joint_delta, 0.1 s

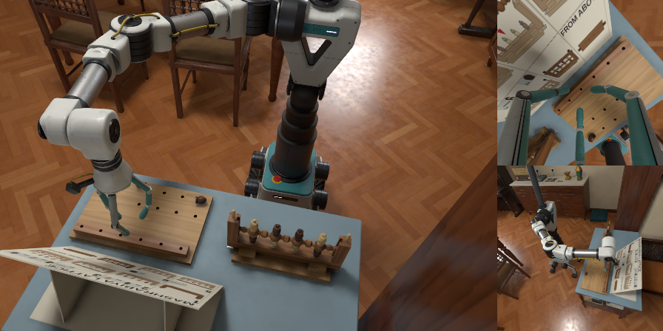R joints 107 49 -96 55 -83 89 -6, 706 -390 931, 8 5 -100, -97 -21 -9, 50, tips 0 -32 199, 27 15 200, -27 15 199. Torso joints 261. Base. Camera 1143 -52 1758, -63 -8 -77, -18 98 5

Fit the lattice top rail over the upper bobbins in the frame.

R470491484480488493588501i500500500m500500500 B500500500
